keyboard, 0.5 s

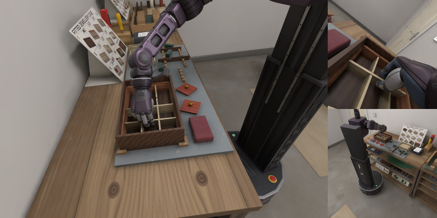R -75 408 383, 5 100 -4, -5 -4 -100, 2, tips 12 29 104, 20 43 106, 5 45 105, -8 34 52, -17 34 47. Base. Camera 1319, -5 68 73, 100 7 0

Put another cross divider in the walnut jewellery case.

> z24 thumb -1 -15 1 index -1 14 0 middle 0 15 1 ring 0 0 2
